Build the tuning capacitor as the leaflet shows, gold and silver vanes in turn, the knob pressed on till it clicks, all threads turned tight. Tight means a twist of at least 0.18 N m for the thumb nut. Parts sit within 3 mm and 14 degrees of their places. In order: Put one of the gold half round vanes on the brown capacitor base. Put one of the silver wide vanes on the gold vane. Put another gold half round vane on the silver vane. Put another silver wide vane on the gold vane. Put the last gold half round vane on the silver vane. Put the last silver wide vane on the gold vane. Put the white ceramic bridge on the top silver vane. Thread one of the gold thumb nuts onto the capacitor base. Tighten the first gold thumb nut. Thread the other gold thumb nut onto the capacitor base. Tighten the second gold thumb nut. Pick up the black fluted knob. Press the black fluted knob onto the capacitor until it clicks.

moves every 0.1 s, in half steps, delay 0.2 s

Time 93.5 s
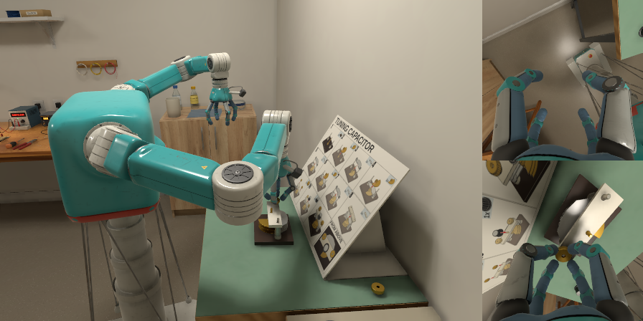C522 R518611448500600500403500525024t500482621i519500622m500519622r482500622e493569380 L478582549500600500546500411080t500546623i547500624m500453624r453500624e435539607

R491492415500516500500
R491496392500520500500
R494496380500524500500
R499496376502524499500
R503498375502524499500
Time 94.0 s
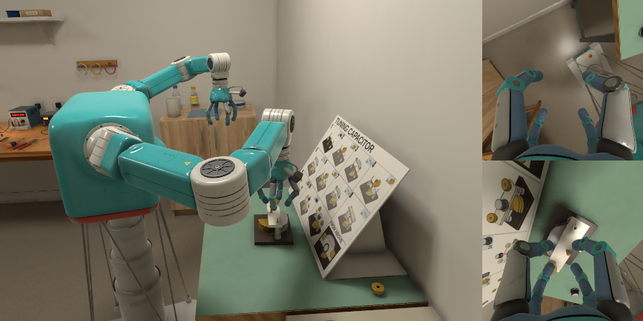C522 R517607431500600500406500534042t500472623i528500623m500528623r472500623e484562367 L478582549500600500546500411080t500546623i547500624m500453624r453500624e435539607

R510502377503526500500
R516506378503526500500
R527514379503524500500
R539520385503522500500
R556526394503518500500
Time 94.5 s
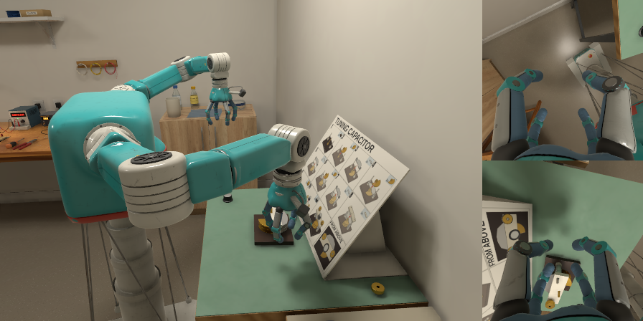C522 R520608398500600502417499556043t500472623i528500623m500528623r472500623e463551351 L478582549500600500546500411080t500546623i547500624m500453624r453500624e435539607

R576528409503514500500
R597528436502508499500
R611528463502502499500
R611528491
R604524512499500498500
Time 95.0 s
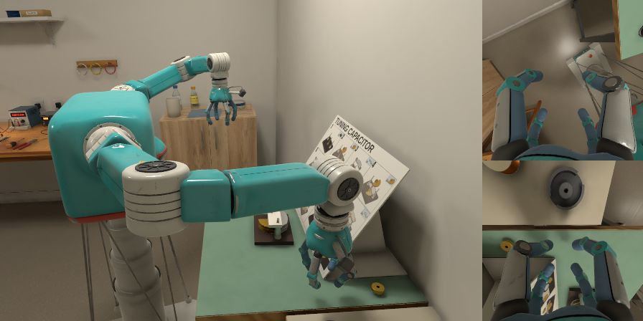C522 R538615373500600506426496567043t500472623i528500623m500528623r472500623e467557352 L477582549500600500546500411080t500546623i547500624m500453624r453500624e435539607

R587518523
R565512525
R539504517
R517500509
R505498503
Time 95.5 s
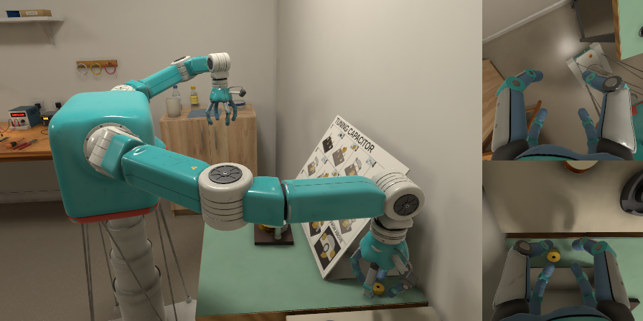C522 R561622374499600507426495567043t500472623i528500623m500528623r472500623e490568374 L478582549500600500546500411080t500546623i547500624m500453624r453500624e435539607

hold
hold
hold
hold
R499516511497500500500t500507500i493500500m500493500r507500500
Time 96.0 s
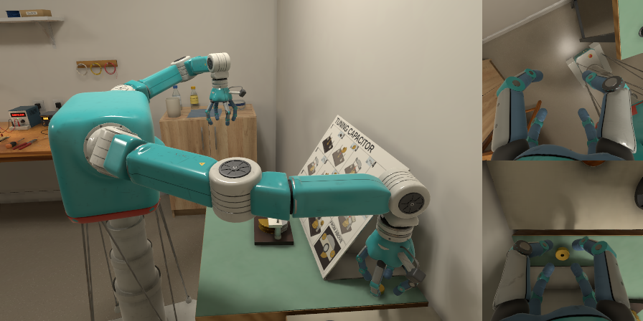C522 R565623376500600506426496567043t500472623i528500623m500528623r472500623e492568378 L478582549500600500546500411080t500546623i547500624m500453624r453500624e435539607

R501532520t500511500i489500500m500489500r511500500
R500528516t500511500i488500500m500488500r511500500
R499514506i493500500m500493500r507500500
Rt500503498i494500497m500494497r506500497
Rt500506496i489500494m500488494r511500494
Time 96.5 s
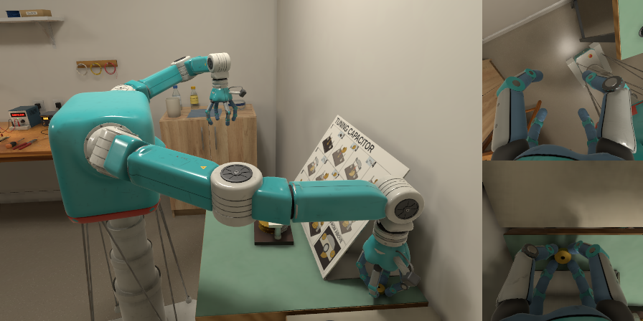C522 R565628379500600505426497567023t500482623i518500623m500519624r481500623e492570379 L478582549500600500546500411080t500546623i547500624m500453624r453500624e435539607

R499500498t500509494i485500491m500484491r515500491
Rt500509495m500485492
hold
Rt500509496
Rm500485492r515500493
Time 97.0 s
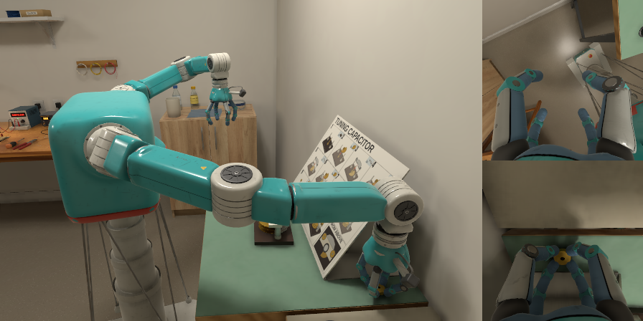C522 R565629379500600505426496567020t500484621i516500622m500517622r483500622e492571379 L478582549500600500546500411080t500546623i547500624m500453624r453500624e435539607

R497490500t500510495i485500492m500484491r516500492
R496484498
R487478493502500499500
R473478488503494500500t500511494i484500491m500483491r517500491
R451478480502474499500
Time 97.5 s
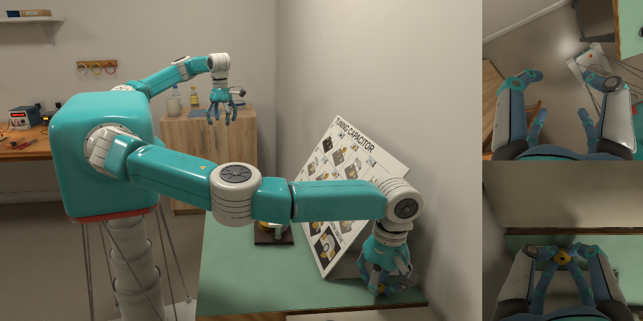C522 R565627379500600505426497567020t500484622i516500622m500517622r483500622e492570378 L478582549500600500546500411080t500546623i547500624m500453624r453500624e435539607

R433476474500448497500
R419470475502420496500t500512494i483499491m500482490r518499490
R410464482502398496500
R408460496499390496500
R407458512499388496500
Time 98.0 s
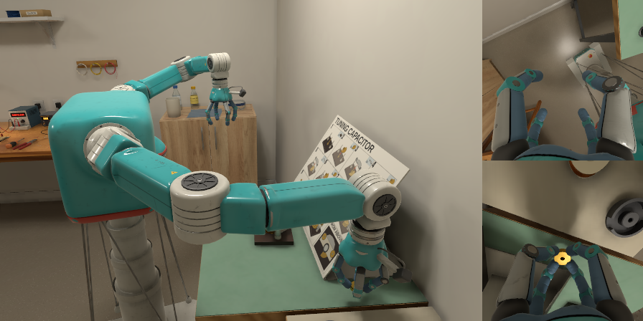C522 R549620373500600506404498527020t500484621i516500621m500517622r483500622e479565361 L478582549500600500546500411080t500546623i547500624m500453624r453500624e435539607

R414458533499388496500
R423460551498388497500
R438462567496388498500
R451462580496388498500
R463466585496388498500
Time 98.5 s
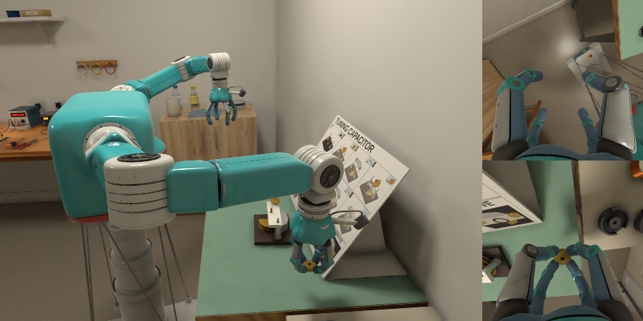C522 R528611378500600504421503439019t500484621i516500621m500517622r483500622e460551349 L477582549500600500546500411080t500546623i547500624m500453624r453500624e435539607

R471474589497388500500e531512514
R481482592498388501500
R486490592498388501500
R490496590500388500500
R494498586501388502500
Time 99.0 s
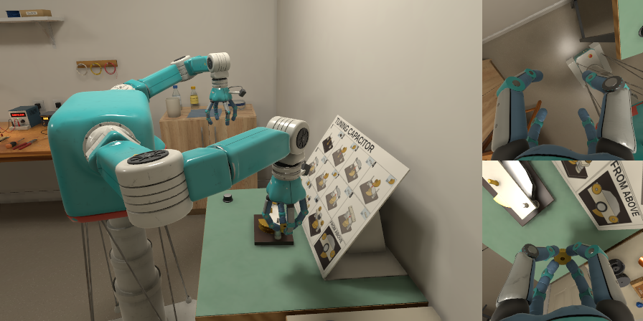C522 R518603401500600500513500401019t500484621i516500621m500517622r483500622e464551351 L477582549500600500546500411080t500546623i547500624m500453624r453500624e435539607

R496498572501388502500
R499498557501388502500
R500498538500388500500
R500498523500390500500
R497496510501394502500i483499491r518499490
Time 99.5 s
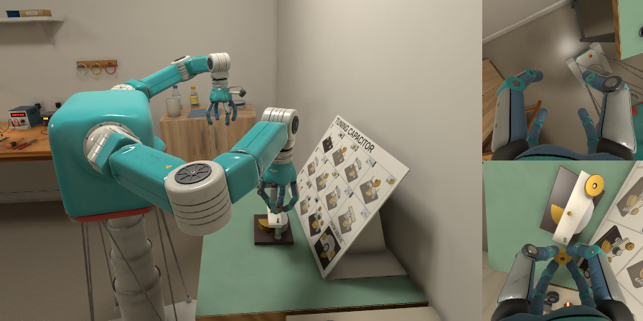C522 R517603421499600500593500462019t500484621i516500621m500517622r483500622e478561360 L478582549500600500546500411080t500546623i547500624m500453624r453500624e435539607

R497496502501404502500i483499491r518499490
R497498500502434499500i483499491r518499490
R499498498500464500500i483499491r518499490
R499496498500484500500i483499490r518499490
Ri483499490r518499490
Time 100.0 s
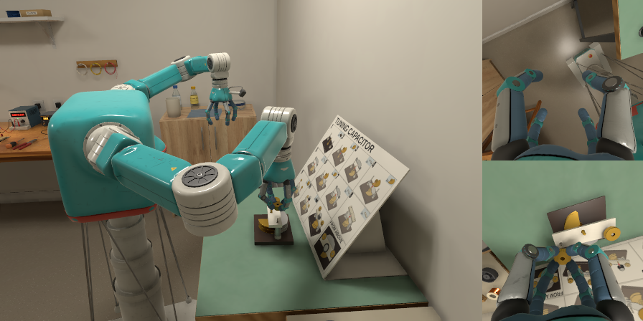C522 R517603425500600500587500549019t500484621i516500621m500517622r483500621e480563363 L478582549500600500546500411080t500546623i547500624m500453624r453500624e435539607

Ri483498491r518498490
Ri483498491r518498490
Ri483498491r518498490
Ri483498491r518498490
Ri483498491r518498490
Ri483498491r518498490
R499500498i483498491r518498490
R499506498i483498491r518498490
R499514496i483498491r518498490
R499518496i483498490m499482490r518498490
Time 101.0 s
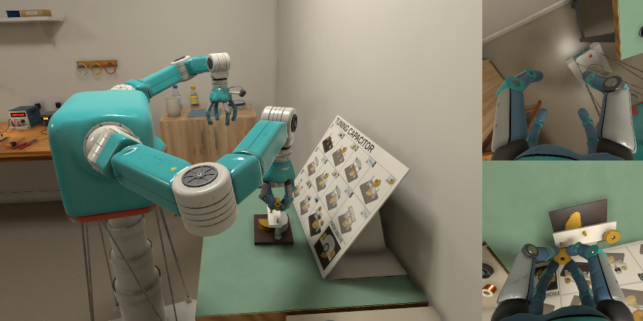C522 R517603424500600500585500553019t500484621i516500621m500517622r483500621e480563363 L478582549500600500546500411080t500546623i547500624m500453624r453500624e435539607

R499516496i483498490m499482490r518498490
R499512498i483498491m499482490r518498490
R497508500i483498491m499482490r518498490
R497510500i483498491m499482490r518498490
R498514501i483498491m499482490r518498490
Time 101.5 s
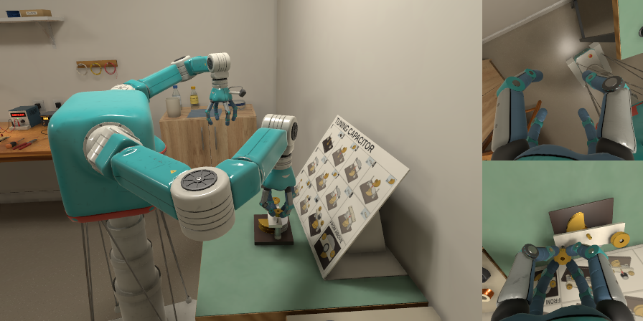C522 R517608424500600500585500553019t500484621i516500621m500517622r483500621e480565362 L478582549500600500546500411080t500546623i547500624m500453624r453500624e435539607

R500510500i483498491m499482490r518498490
Ri483498491m499482490r518498490
Ri483498491m499482490r518498490
R497496500i483498491m499482490r518498490
Ri483498491m499482490r518498490
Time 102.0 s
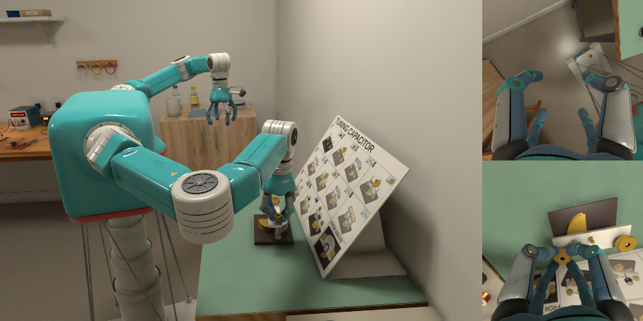C522 R517611424500600500585500553019t500484621i516500621m500517622r483500621e479566362 L478582549500600500546500411080t500546623i547500624m500453624r453500624e435539607

Ri483498491m499482490r518498490
R499500498499506498500t500514492i481498489m499480488r520498488
R500506500499518498500i481498489m499480488r521498488
R498508501500546500500i481498489m499479488r521498488
R498504501500584500500i480498489m499479488r520498488
R498502501500610500500i481497489m499480489r520497489e502498503
R500502500500620500500i481497489m499480488r521497488
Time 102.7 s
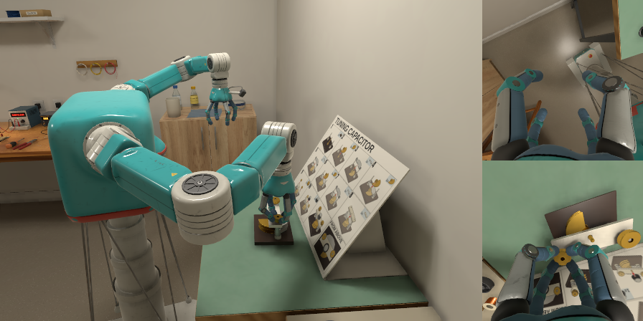C522 R517612424500600500593500538019t500484621i516500621m500517621r483500621e479567362 L477582549500600500546500411080t500546623i547500624m500453624r453500624e435539607

R500502500500622500500i481497489m499480488r521497488
R500500500500622500500i481497489m499480489r520497489
R500500500499622498500i481497489m499480489r520497489
R500502500499622498500i481497489m499480489r520497489
R500500500499622498500i481497489m499480489r521497489
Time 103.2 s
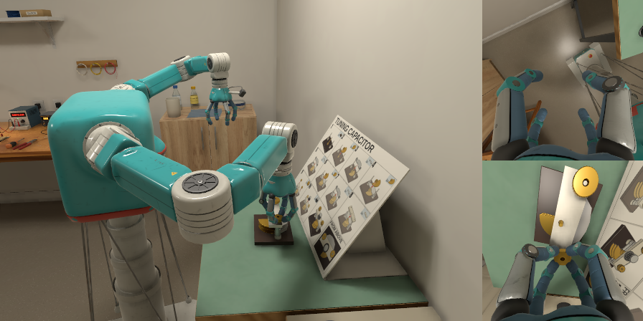C522 R517612424500600500578500437019t500484621i516500621m500517621r483500621e480566362 L477582549500600500546500411080t500546623i547500624m500453624r453500624e435539607

R500500500502622499500i481497489m499480488r521497488
R500502500502622499500i481497489m499480488r520497488
R500500500499622498500i481497489m499479488r521497488
R500500500499620498500i481497489m499479488r520497488
R502500499500620500500i481497489m499479489r520497489
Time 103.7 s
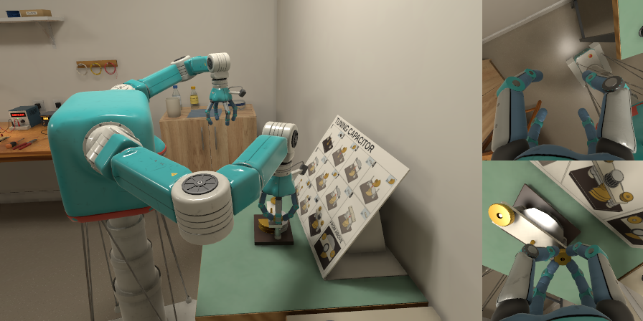C522 R517612424500600500477500403019t500484621i516500621m500517621r483500621e479567362 L477582549500600500546500411080t500546623i547500624m500453624r453500624e435539607

R500500497502622499500i480497489m499479489r520497489
R499500498499622498500i481497489m499479488r520497489
R499500498499620498500i481497489m499479488r520497489
R499500498499620498500i481497489m499479488r520497489
R499500498500622500500i480497489m499479488r520497489
